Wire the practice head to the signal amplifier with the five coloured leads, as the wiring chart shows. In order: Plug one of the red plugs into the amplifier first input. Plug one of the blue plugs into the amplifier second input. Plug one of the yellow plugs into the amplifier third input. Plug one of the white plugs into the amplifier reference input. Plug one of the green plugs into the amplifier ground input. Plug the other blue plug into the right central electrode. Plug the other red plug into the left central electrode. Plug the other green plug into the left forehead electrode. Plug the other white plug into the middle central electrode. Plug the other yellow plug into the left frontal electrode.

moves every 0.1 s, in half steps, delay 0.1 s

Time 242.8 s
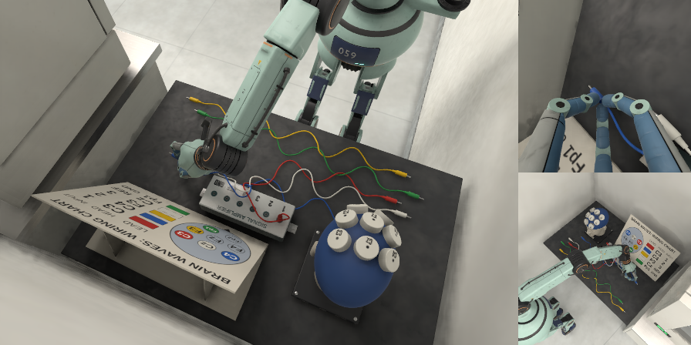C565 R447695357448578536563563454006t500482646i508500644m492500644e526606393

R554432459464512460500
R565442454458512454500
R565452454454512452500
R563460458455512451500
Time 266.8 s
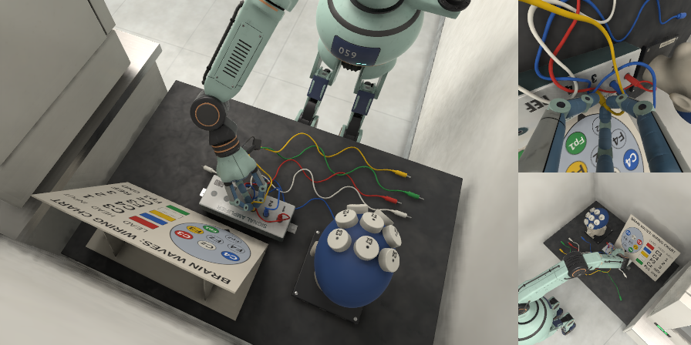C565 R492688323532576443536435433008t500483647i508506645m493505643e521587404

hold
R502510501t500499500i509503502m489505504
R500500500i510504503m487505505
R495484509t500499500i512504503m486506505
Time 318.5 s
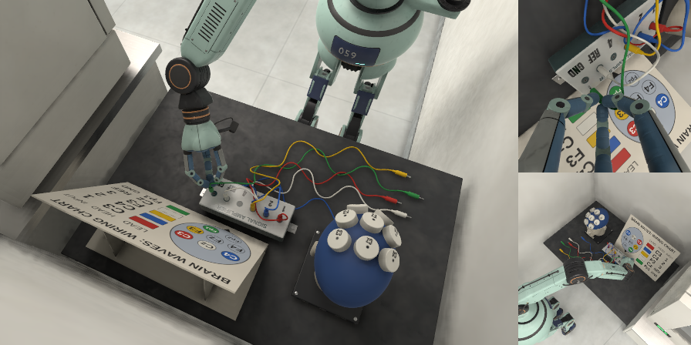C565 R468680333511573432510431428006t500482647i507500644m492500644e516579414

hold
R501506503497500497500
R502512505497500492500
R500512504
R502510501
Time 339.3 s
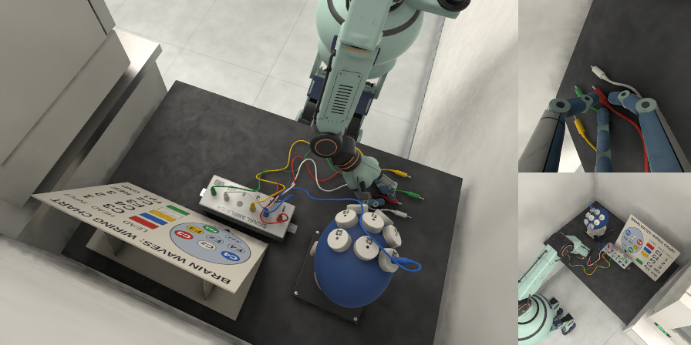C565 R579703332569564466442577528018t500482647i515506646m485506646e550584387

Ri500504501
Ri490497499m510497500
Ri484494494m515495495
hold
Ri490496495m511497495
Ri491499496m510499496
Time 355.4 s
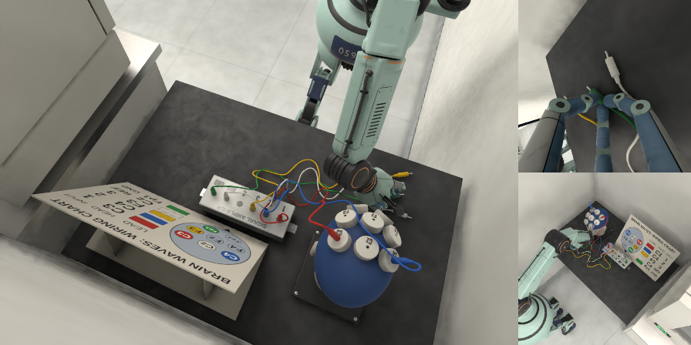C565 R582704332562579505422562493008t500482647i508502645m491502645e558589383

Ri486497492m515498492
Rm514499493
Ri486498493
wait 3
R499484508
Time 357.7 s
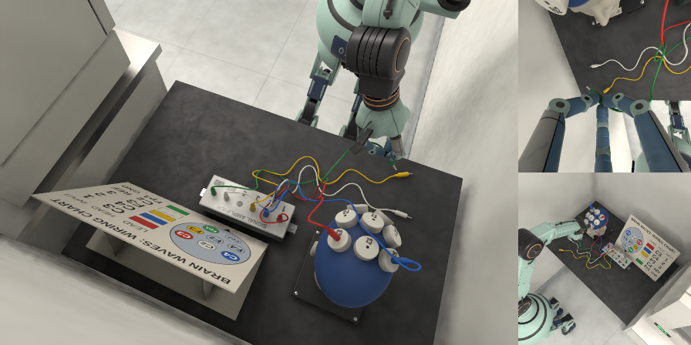C565 R563651338533593484467528590007t500482647i508501644m492501644e564543416

R433472462517550511500
R441488454516540508500
R457502451511528504500
R477510455506516502500
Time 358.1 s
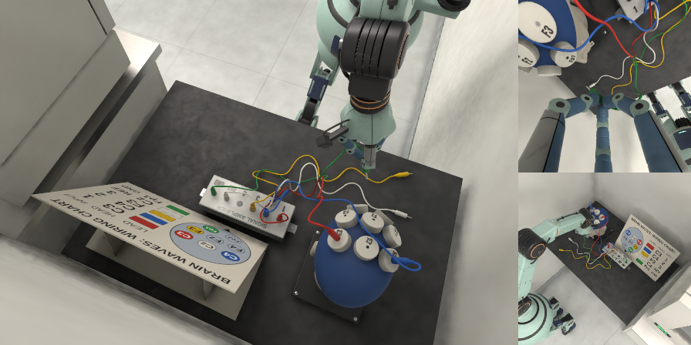C565 R549643332520597487503513599007t500482647i508501644m492501644e562547412

R492512465501506503500
R501510481
hold
hold
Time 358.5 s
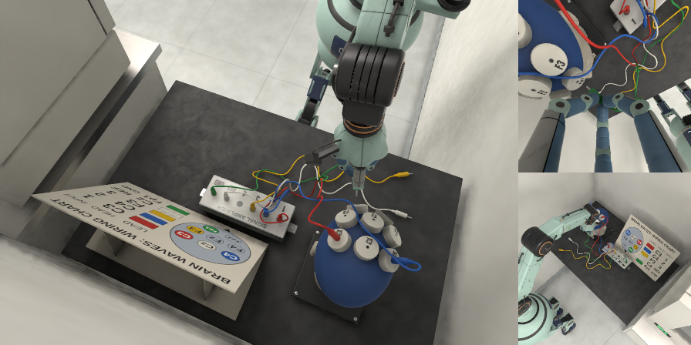C565 R545645323517598489513508599007t500482647i508501644m492501644e560552406

hold
R500500496491502501500
R498502493485504501500
R500502494482504502500
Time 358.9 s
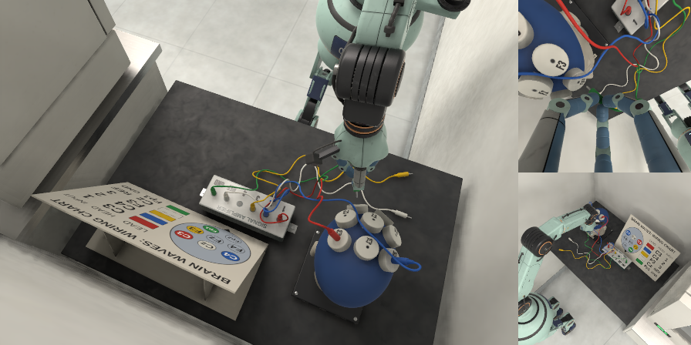C565 R545646323517598488513510599007t500482647i508501644m492501644e560552407

R500502494482504502500
R500502494489502500500
R500502496
R500504494498500499500
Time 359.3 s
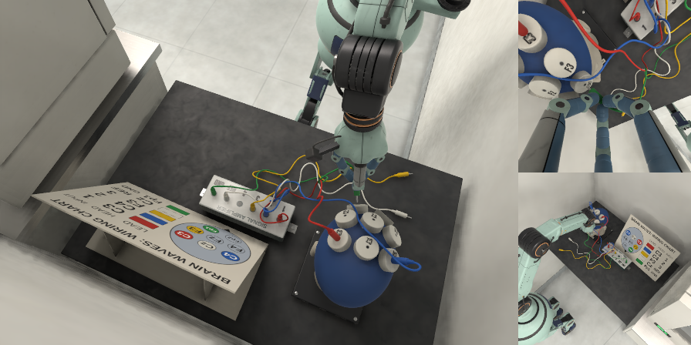C565 R545646321515596476515522596007t500482647i508501644m492501644e561549410

R501504492
R500502494
R500502494
R501502492
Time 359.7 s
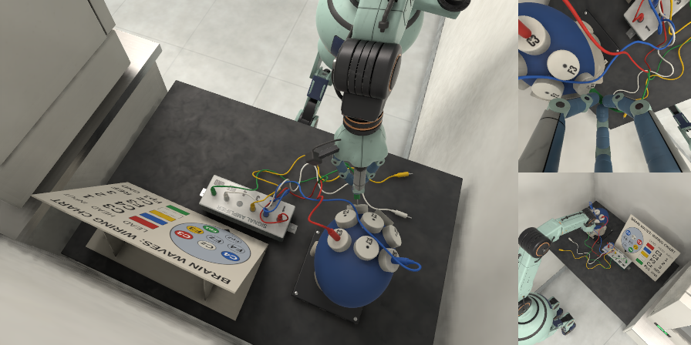C565 R545647319516595475515523596007t500482647i508501644m492501644e561550409

R500504489
hold
hold
hold
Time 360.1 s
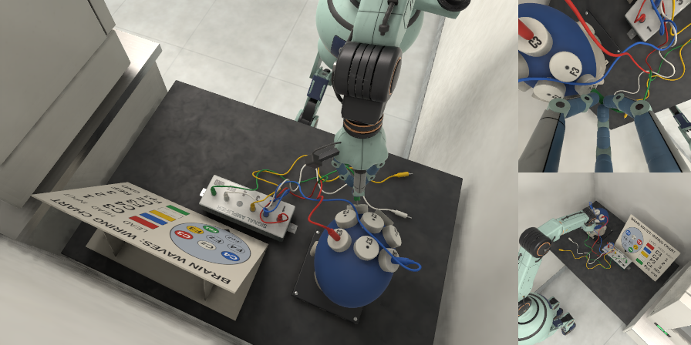C565 R545647318516596475515523596007t500482647i507502645m492502644e560551408

R500504489
R500504483
R502506479
R500506478
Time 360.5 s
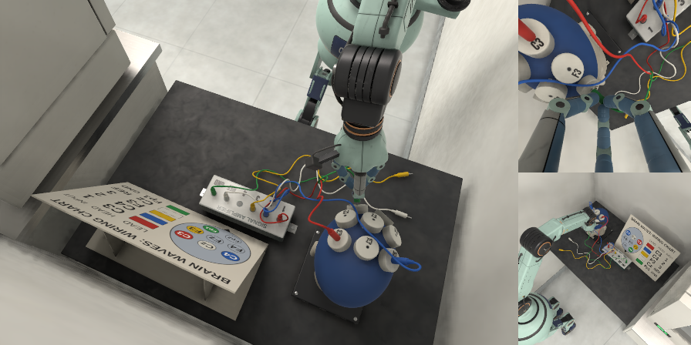C565 R545647317516596475515523596007t500482647i507503645m492503644e560552407

R500508478
R502510479i486493492m514492492
R503508482i486492491
Ri486493492m513492492
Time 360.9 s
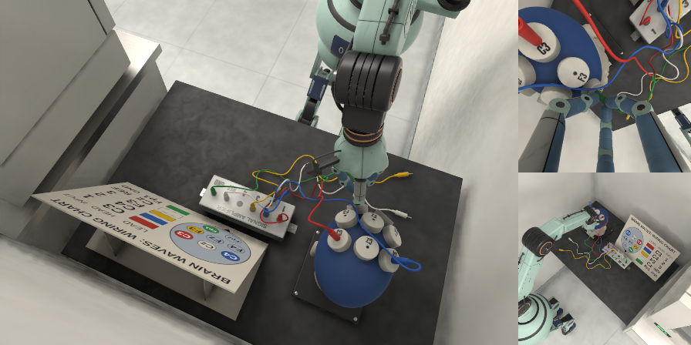C565 R545647315516596475515522596009t500482647i508506645m493507645e560554405

hold
hold
R500504494i509502501m491501501
R499500502i510503501m489501501
R498484512i512503502m488502502
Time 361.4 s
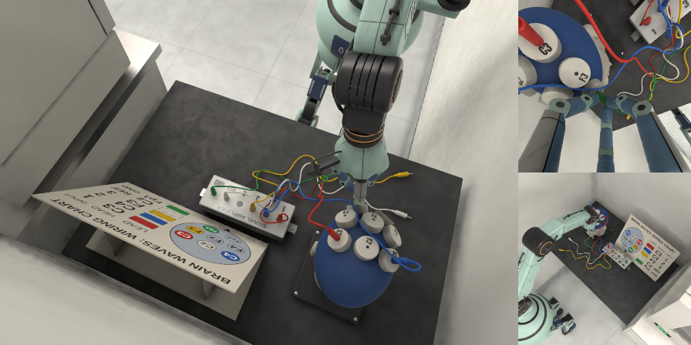C565 R545647314516596475515522596011t500482647i508507645m492508645e560554405

R499464525i506502501m494502501
R510454547496494500500i500501500m500501500
R524454565492488499500i497500500m503500500
R544462581488480498500
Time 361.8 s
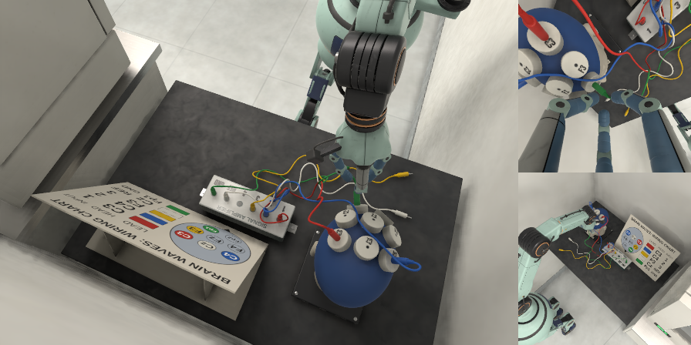C565 R545641319516595474514524596023t500482647i518509647m482509647e561548411

R560474594482474497500
R573490601476466495500
R578510598474460496500
R576546576472456496500
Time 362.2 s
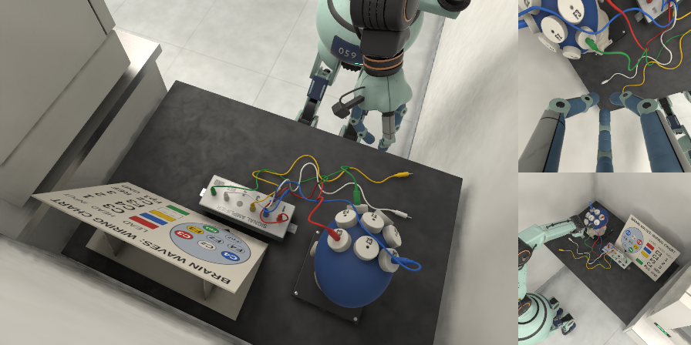C565 R558636339523590464496538593020t500482647i515509647m485509647e568534431

R568580547470456495500
R546606509471456493500
R524616477471456493500
R511622455470458495500
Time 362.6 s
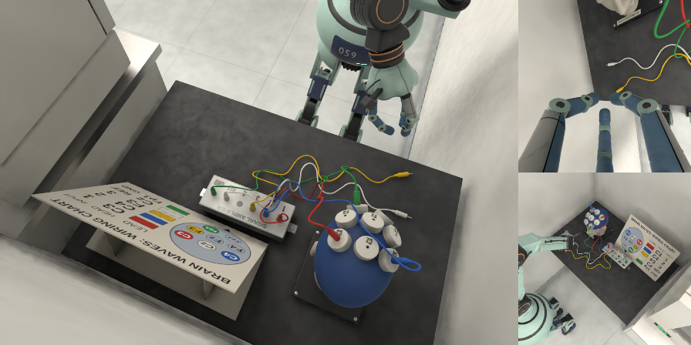C565 R572650349539581455470557577020t500482647i515509647m485509647e567534431

R504620446470460495500
R501616441472464496500
R499608440476470495500
R500594444482480497500
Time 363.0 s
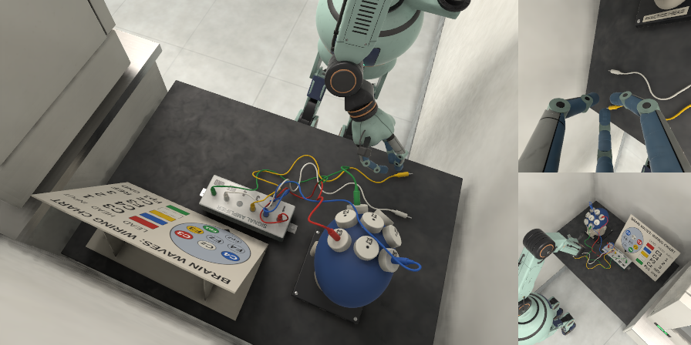C565 R574675339555569454453572551020t500482647i515509647m485509647e556555405

R501578451488486498500
R505556459
R504540467496498499500
R503522480
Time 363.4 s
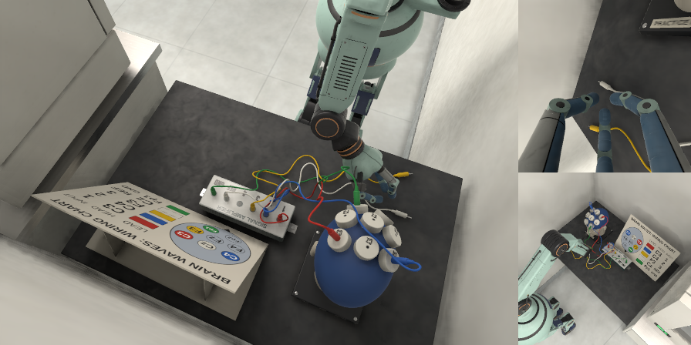C565 R575691328562564455449576539020t500482647i515509647m485509647e551573392

hold
hold
hold
R514508497499502502500
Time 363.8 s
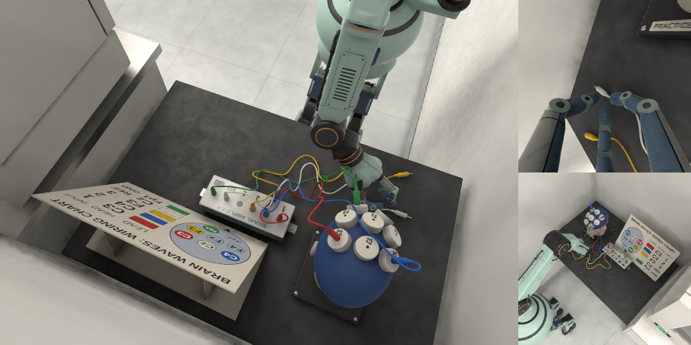C565 R575694326562564454449577538020t500482647i515509647m485509647e551577390

R529516492499506502500
R536522490502508501500
R537526488502508501500
R525528490500506500500
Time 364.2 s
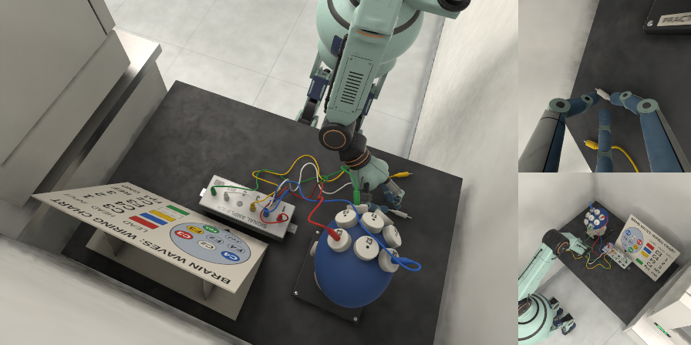C565 R580697324560564452450577540020t500482647i515509647m485509647e554578388

R514530492
R506526496500502500500
R503520499
R500510500
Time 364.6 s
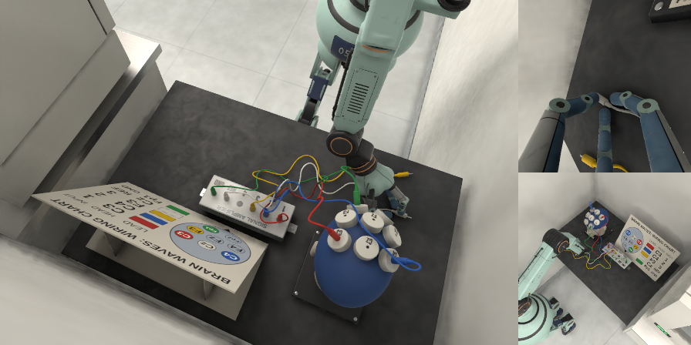C565 R584703322558564451451577542019t500482647i515508647m485508647e556583385

hold
Ri501504501m499504501
Ri501505501m499505501
Ri489497498m511497498
Ri484494494m516495494
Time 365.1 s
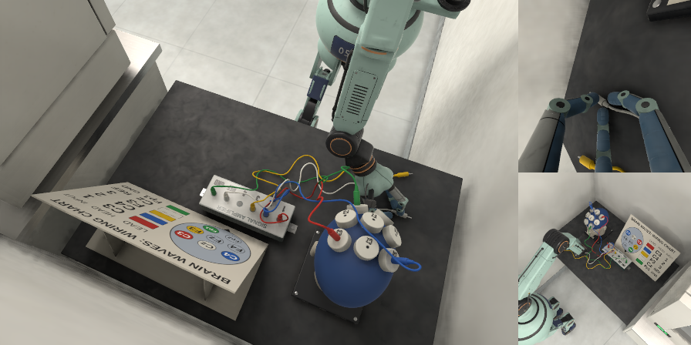C565 R584703322558564450451576542017t500482647i514506646m485506646e556583385

hold
Ri491499497m508499497
Ri493501497
hold
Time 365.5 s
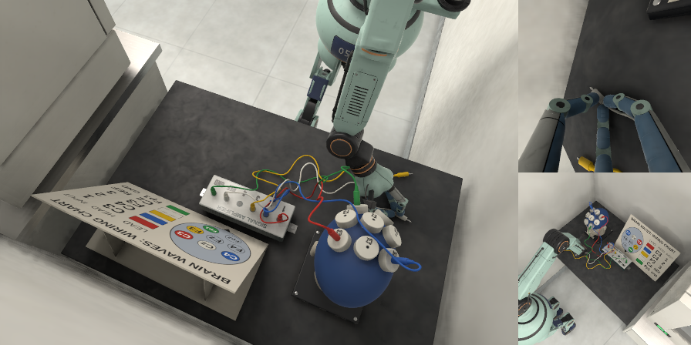C565 R584704322558565451451576542008t500482647i508503645m491502645e556584385

Ri493501497
hold
hold
hold
Ri487494492m514495492
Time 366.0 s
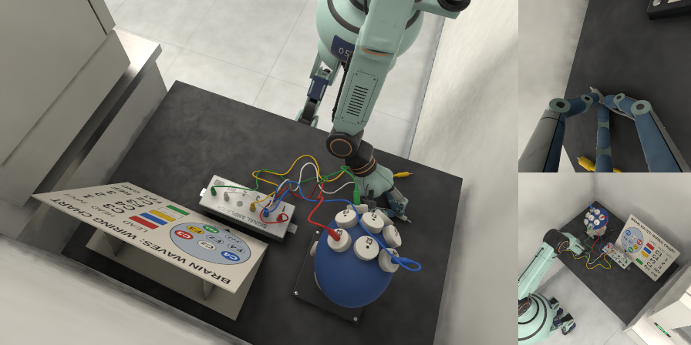C565 R584704322558564451451576542008t500482647i508503645m491503645e556584385

Ri486494491m515495491
hold
Ri487498493m513498493
hold
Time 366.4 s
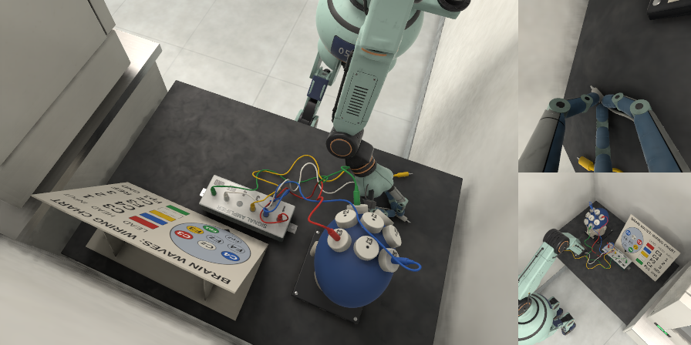C565 R584704322558565451451576542006t500482647i507500644m492500644e556584385

Rm513500494
hold
hold
hold
